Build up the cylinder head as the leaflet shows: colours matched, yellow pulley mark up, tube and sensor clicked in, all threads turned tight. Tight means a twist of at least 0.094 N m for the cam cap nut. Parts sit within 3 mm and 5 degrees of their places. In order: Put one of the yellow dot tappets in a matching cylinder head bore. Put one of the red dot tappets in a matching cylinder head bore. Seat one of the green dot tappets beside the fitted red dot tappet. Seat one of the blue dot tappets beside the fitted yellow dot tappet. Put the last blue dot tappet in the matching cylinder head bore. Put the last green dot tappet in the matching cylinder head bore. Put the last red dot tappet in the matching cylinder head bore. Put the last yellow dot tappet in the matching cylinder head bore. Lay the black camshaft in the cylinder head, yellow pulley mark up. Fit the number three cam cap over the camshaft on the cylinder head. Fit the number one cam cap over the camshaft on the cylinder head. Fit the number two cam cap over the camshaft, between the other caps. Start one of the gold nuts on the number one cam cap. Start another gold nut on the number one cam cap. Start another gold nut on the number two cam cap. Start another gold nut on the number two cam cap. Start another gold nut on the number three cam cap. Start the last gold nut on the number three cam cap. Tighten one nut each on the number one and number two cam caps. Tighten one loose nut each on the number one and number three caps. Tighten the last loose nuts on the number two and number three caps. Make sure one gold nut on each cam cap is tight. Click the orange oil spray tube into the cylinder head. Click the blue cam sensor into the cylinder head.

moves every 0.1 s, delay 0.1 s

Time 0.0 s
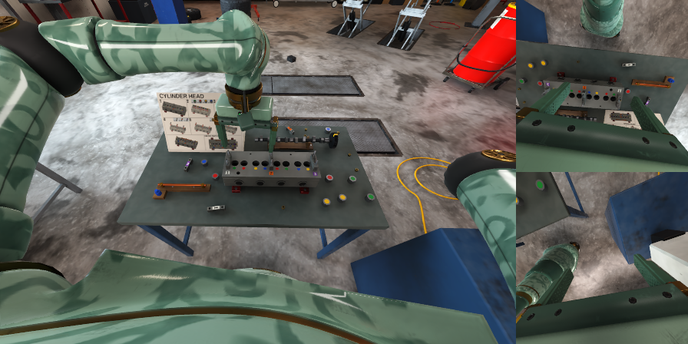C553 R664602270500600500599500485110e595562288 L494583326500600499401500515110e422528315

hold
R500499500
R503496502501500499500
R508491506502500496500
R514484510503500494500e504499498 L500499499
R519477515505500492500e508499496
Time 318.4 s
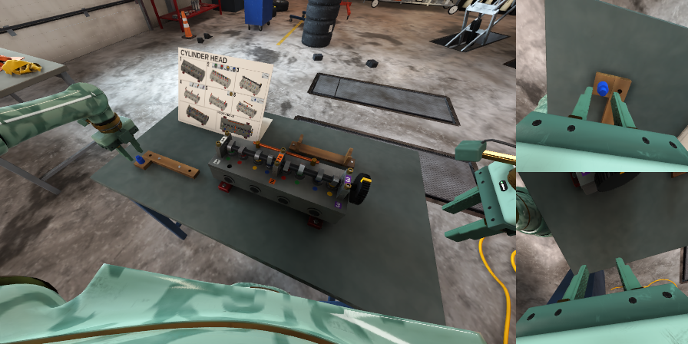C553 R593583278501600502548498588050e638537221 L387621354500600500540500592035e378549284

L501517500
L501512499
L500506499
hold
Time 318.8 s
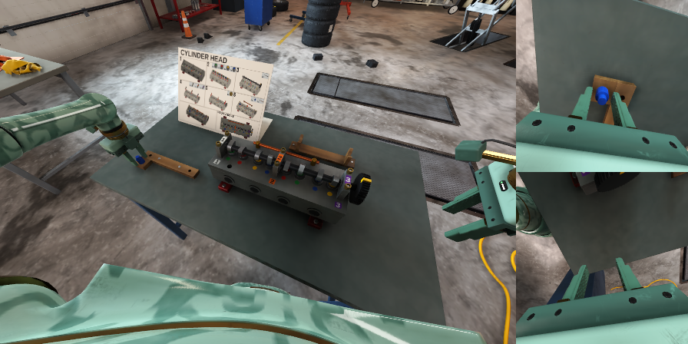C553 R593583278501600502548498588050e638537221 L388629354500600499540501592035e380552286

hold
L500499500500500500465
hold
hold
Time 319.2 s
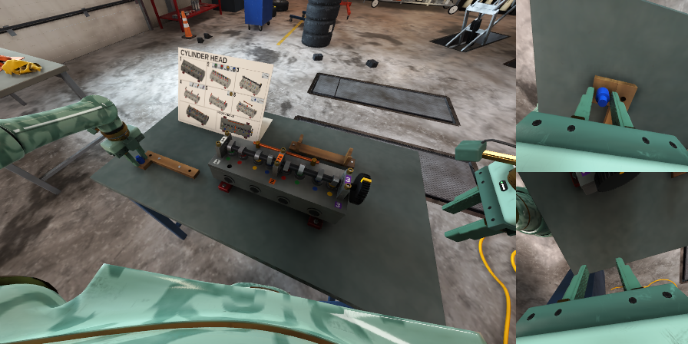C553 R593583278501600502548498588050e638537221 L388630354500600499540501592022e380552286

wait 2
L500496500
L500492500
L500490500
L501491499
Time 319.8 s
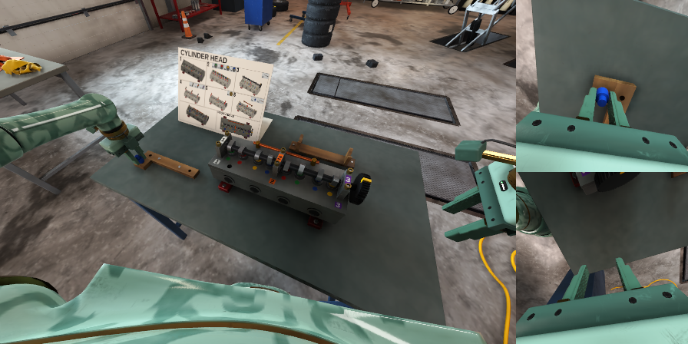C553 R593583278501600502548498588050e638537221 L388628354500600499540501592021e380551286

L502488498
L505484496
L518481489
L531481481
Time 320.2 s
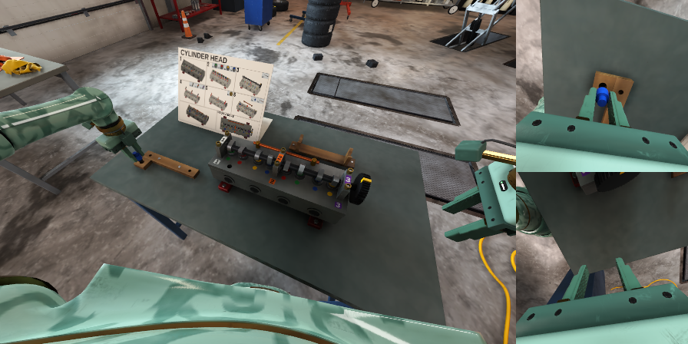C553 R593583278501600502548498588050e638537221 L389624354500600499540501592021e378549284

L539481476
L541482475
L544481476e497491497
L546481478e499491500
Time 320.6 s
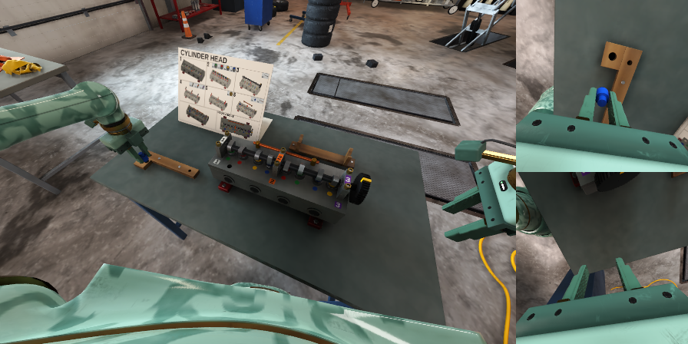C553 R593583278501600502548498588050e638537221 L403615345500600500540500592021e375546280

L546481481e504493507
L547482482e507494511
L548482484
L548481487
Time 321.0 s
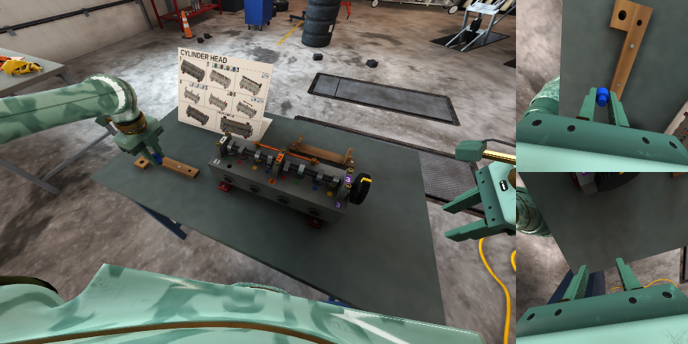C553 R593583278501600502548498588050e638537221 L422608337500600499540501592021e376543282

L549481490500500499500
L550481492
L549481493
L549481495
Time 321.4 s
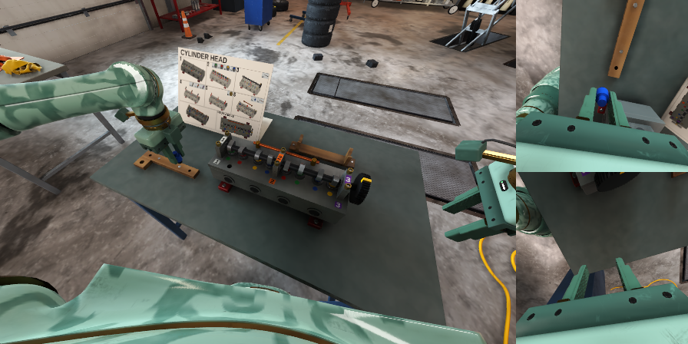C553 R593583277501600502548498588050e638537221 L443600332500600500540500592021e383540291

L550481498
L549483500
L547491502
L543503503
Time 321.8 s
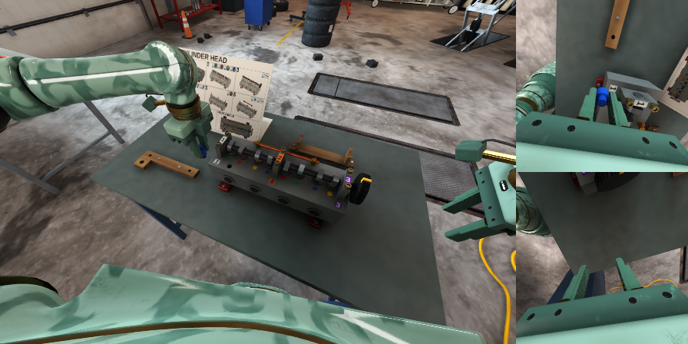C553 R593583277501600502548498588050e638537221 L463592331500600499540501592021e397535302

L532519503
L520530502
L508528501
L502518500
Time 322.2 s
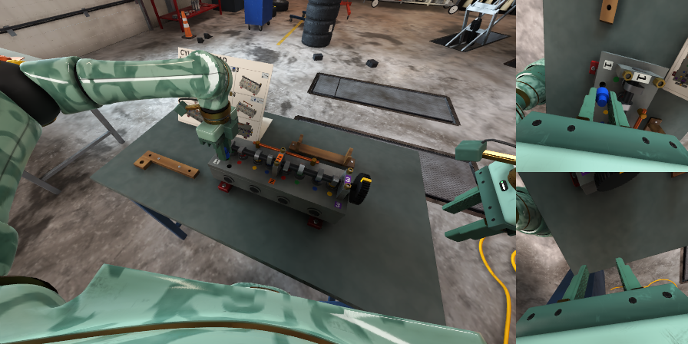C553 R593583277501600502548498588050e638537221 L477598332500600499540501592021e408538309

L499509499
hold
hold
hold
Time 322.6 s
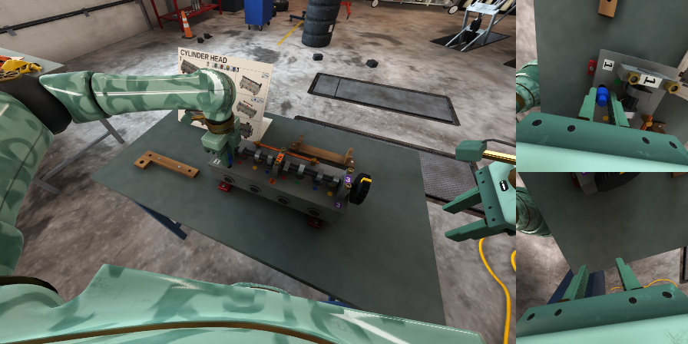C553 R593583277501600502548498588050e638537221 L478603332500600499540501592021e409541309

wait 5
L500502500
L500505500
L500507500
L500507500
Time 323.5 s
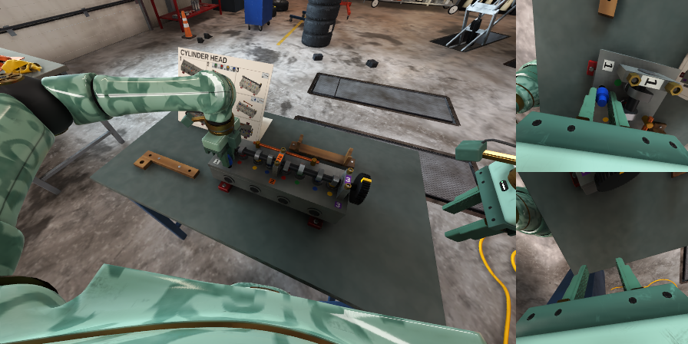C553 R593583277501600502548498588050e638537221 L478605332500600499540501592021e409542309

L500507500
L500507500
L500505500
hold
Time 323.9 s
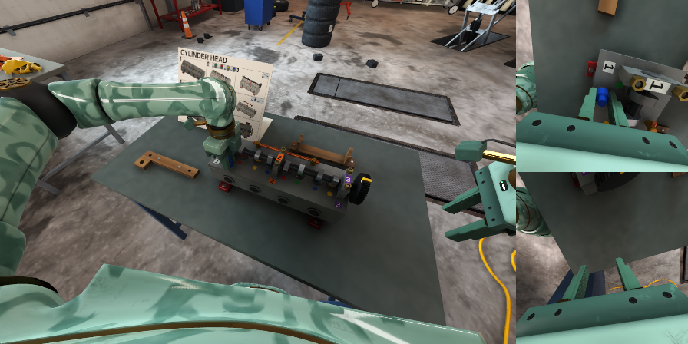C553 R593583277501600502548498588050e638537221 L478608332500600499540501592021e409544309

hold
hold
L500502500
L500505500
L500508500
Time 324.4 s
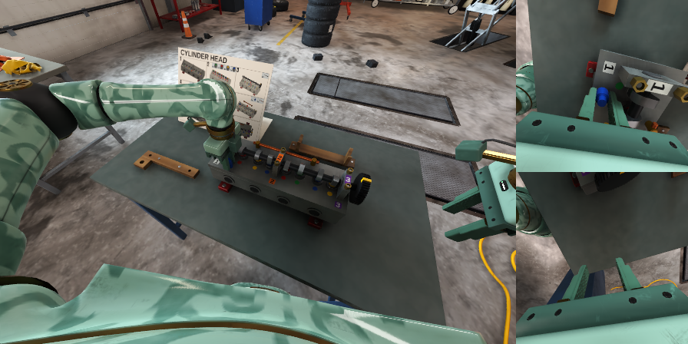C553 R593583278501600502548498588050e638537221 L478608332500600499540501592021e409544309

L500510500
L500511500
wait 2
L500506500
L500503500
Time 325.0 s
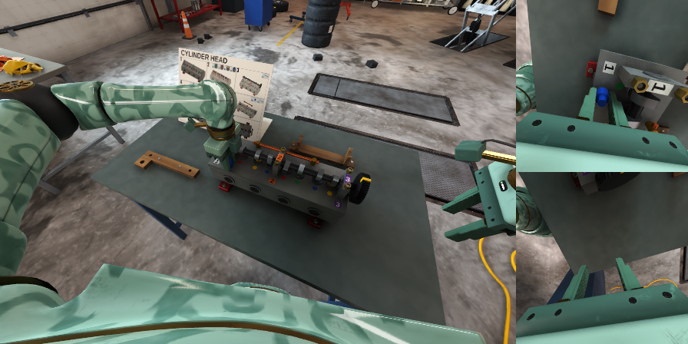C553 R593583278501600502548498588050e638537222 L478609333500600500540500592021e409545310

L500500500
L500498500
L500497500
hold
hold
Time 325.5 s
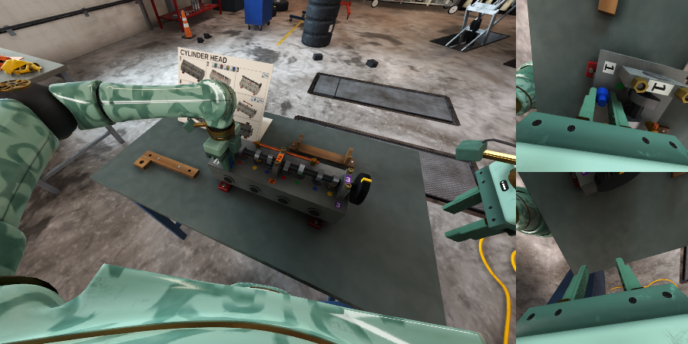C553 R593583277501600502548498588050e638537221 L478608332500600499540501592021e409544309

L500497500500500500511
hold
hold
hold
L500496500
